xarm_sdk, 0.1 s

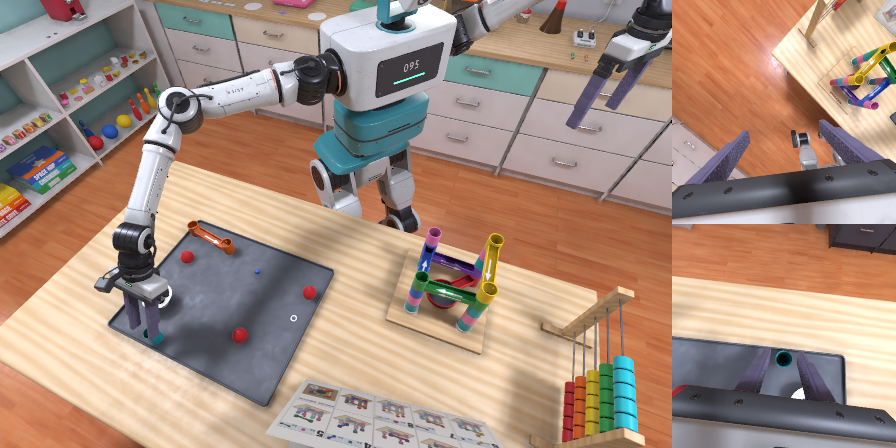R 270 -840 85, 24 -36 -90, -83 -56 0, 49. L 496 245 439, 0 0 -100, 0 -100 0, 128. Base. Camera 796 -585 899, -54 30 -78, 50 87 -2
right.set_servo_cartesian([270.0, -840.3, 85.1, -180.0, -25.7, -55.7])
right.set_gripper_position(325)
left.set_servo_cartesian([496.2, 245.1, 439.0, 179.9, 0.0, 0.1])
left.set_gripper_position(850)
base.move(0.0, 0.0, 0.0)

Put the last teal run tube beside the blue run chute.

right.set_servo_cartesian([270.6, -842.0, 68.6, -180.0, -25.6, -55.7])
base.move(0.1, -0.1, 0.0)
